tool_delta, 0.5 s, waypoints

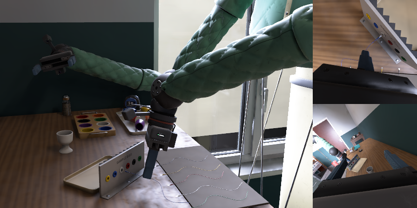R -346 186 1170, 10 7 -99, -97 23 -8, 110. L -19 386 789, -24 95 -19, -9 18 98, 0. Camera 431, 0 26 97, 100 -1 0

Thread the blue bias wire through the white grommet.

L506503500500500500502
